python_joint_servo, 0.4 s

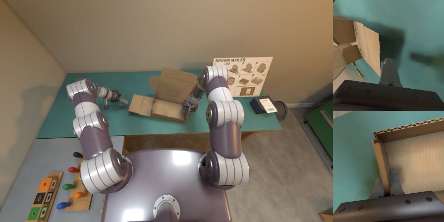R joints 1 64 16 83 29 23 -18, 475 -153 787, -4 19 -98, 17 97 18, 13. L joints 26 87 -13 67 -137 -62 110, 546 276 844, 8 -63 -77, 28 76 -59, 0. Torso joints 765. Base. Head -2 60. Camera 11 -1 1624, 50 -1 -86, -3 -100 0
right.servo_j([0.017, 1.110, 0.273, 1.443, 0.500, 0.402, -0.316])
right.gripper.move(0.013)
left.servo_j([0.455, 1.519, -0.222, 1.163, -2.385, -1.081, 1.924])
left.gripper.move(0.000)
torso.move(0.765)
base.move(0.000, 0.000, 0.000)
head.move(-0.028, 1.041)

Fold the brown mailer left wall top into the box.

right.servo_j([0.019, 1.111, 0.276, 1.442, 0.512, 0.399, -0.330])
right.gripper.move(0.007)
left.servo_j([0.414, 1.617, -0.198, 1.072, -2.351, -1.040, 1.920])
head.move(-0.029, 1.038)
